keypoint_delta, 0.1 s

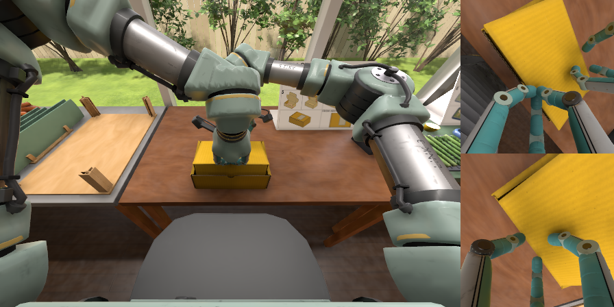R 30 363 421, 0 100 -1, -87 -1 -49, 41, tips 0 -29 146, 23 13 146, -25 14 147. L 2 328 293, -1 94 34, 0 -34 94, 0, tips 0 6 146, 7 -5 146, -7 -5 147. Base. Head 0 46. Camera 1218, 0 72 69, 100 0 0

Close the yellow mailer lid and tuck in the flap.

R503488500505499504495499498t500500501i508505503m500500500 L494515512502507481502504480t500498499i496502498m504503498 B500500500
